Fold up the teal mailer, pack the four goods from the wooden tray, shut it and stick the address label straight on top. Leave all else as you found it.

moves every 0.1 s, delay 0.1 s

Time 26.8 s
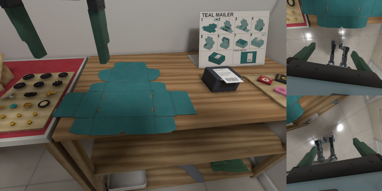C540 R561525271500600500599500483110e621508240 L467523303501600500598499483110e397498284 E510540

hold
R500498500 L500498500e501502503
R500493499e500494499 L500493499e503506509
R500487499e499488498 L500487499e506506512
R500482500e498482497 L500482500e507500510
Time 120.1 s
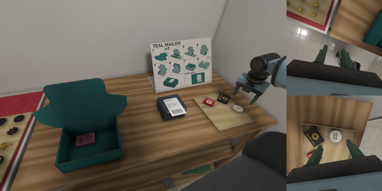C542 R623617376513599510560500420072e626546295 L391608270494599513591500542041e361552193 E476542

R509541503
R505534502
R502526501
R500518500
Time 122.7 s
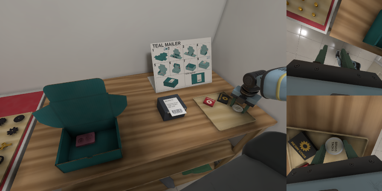C542 R626637377513599509559500420053e621552301 L391608270494599513591500542041e361552192 E476542

hold
R500483499
R498467499
R491463496500499500500
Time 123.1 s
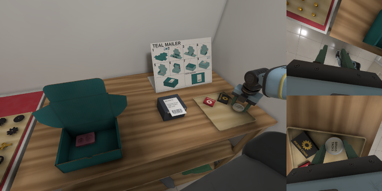C542 R626632377513599509560500420053e621551300 L391608269494599513591500542041e361552192 E476542

R480468492500497500500
R464477486500493500500
R450487481500490500500
R443492478499489500500
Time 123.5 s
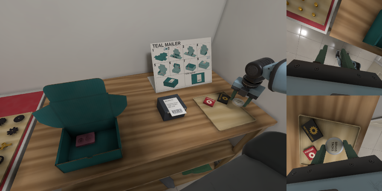C542 R615620372512599511565500424053e626547294 L391608270494599513591500542041e361552192 E476542

R442493477499490500500
R442494477500490501500
R442494477500489501500
R442494477499489501500e494498510
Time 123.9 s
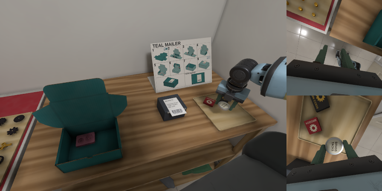C542 R591617362510599513576500435053e628547292 L391608270494599513591500542041e361552192 E476542

R442494477499490500500e490496515
R442494478500490500500
R442495478500489500500
R441495479499489501500
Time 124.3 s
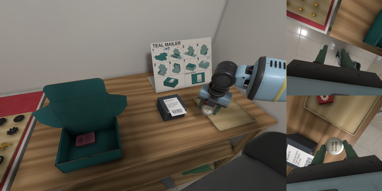C542 R563613351508599514586500450053e622546300 L391608269494599513591500542041e361552192 E476542

R441496480499489501500
R440498482500489501500e468498530
R440499483500490500500e462497532
R439499484500490500500e456499532
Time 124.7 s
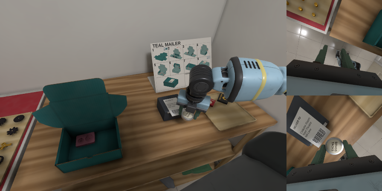C542 R541612343506599515593500463053e612546309 L391608269494599513591500542041e361552192 E476542

R440500484499489500500e454501529
R440500485499489501500e450501526
R440500485500489501500e449501522
R439500484500489501500e445502519
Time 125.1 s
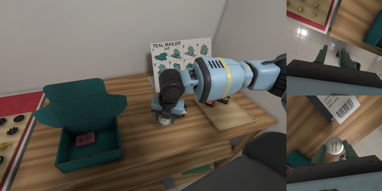C542 R515612336504599515597500478053e592545322 L391608269494599513591500542041e361552192 E476542

R439500484500490501500e443502515
R440501484500490500500e442503511
R440499485500489500500e442502507
R440500484500489500500e442503502
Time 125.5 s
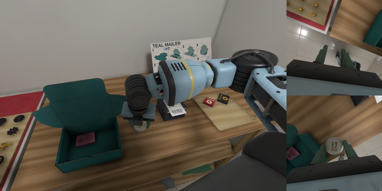C542 R489612329502599516600500493053e568546328 L391608270494599513591500542041e361552192 E476542

R439500484500489501500e444503498
R439499485500489501500e443502493
R440500485500489500500e444503489
R440499485501489501500e445502485
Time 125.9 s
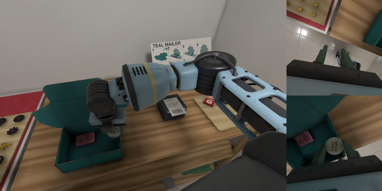C542 R463612322499599515600500509053e543548327 L391608269494599513591500542041e361552192 E476542

R440500484500489501500e445503480
R440500484500490500500e446503475
R444500485500490501500e449503473
R465501491
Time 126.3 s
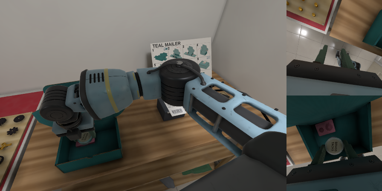C542 R438612315497599515597499525053e519549319 L391608269494599513591500542041e361552192 E476542

R488499498501498501500
hold
R501500501
R500504501
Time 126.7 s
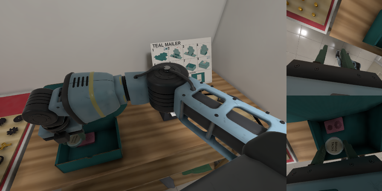C542 R432612313495599515596500528053e511549314 L391608269494599513591500542041e360552192 E476542

R499521502
R499539504500501500500
R499547503
R500544501
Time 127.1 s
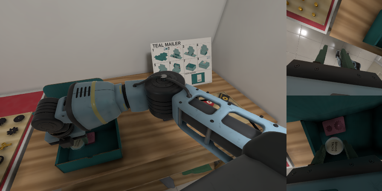C542 R431626314496599515596500527053e510557312 L391608269494599513591500542041e361552192 E476542

R500534500e497516494
R500522500500500500509
R500510500
hold
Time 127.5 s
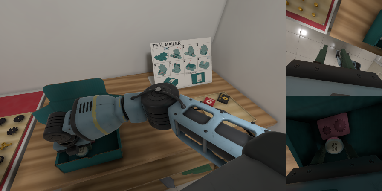C542 R431636314496599515596500527061e509562310 L391608269494599513591500542041e361552192 E476542

hold
hold
hold
R500481500
R500461501
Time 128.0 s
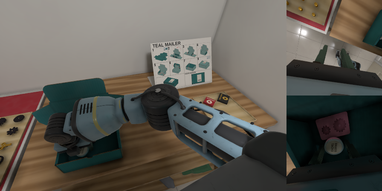C542 R431636314496599515596500527062e509563310 L391608269494599513591500542041e361552192 E476542

R500449503
R502450504e505471508
R515463508500502500500e515475513
R531480511501505500500
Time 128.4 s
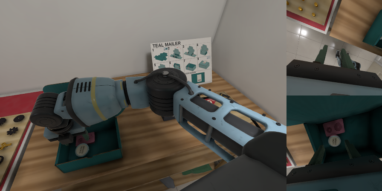C542 R432615316495599515596500527062e511553314 L391608269494599513591500542041e361552192 E476542

R548494514501507500500
R558499515502508500503
R563500516502508499500e555495521
R564500516502509499500e557493517
